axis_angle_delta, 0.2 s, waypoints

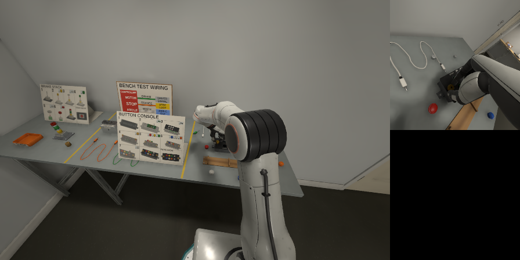R 679 104 928, 1 0 -100, 50 -87 1, 9, tips 22 44 177, 22 85 178, 10 63 98, -14 59 88, -31 58 79. Base. Head 8 41. Camera 25 169 1578, 75 11 -66, 14 -99 0

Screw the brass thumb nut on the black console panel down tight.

position: 0.0 0.0 0.0; gripper: 1.3; thumb: -0.3 -0.3 0.0; index: 0.3 0.3 0.0; middle: 0.0 0.0 -0.1; ring: 0.0 0.0 0.0; little: 0.0 0.0 -0.1
base: 0.0 0.0 0.0
head: -0.1 0.0
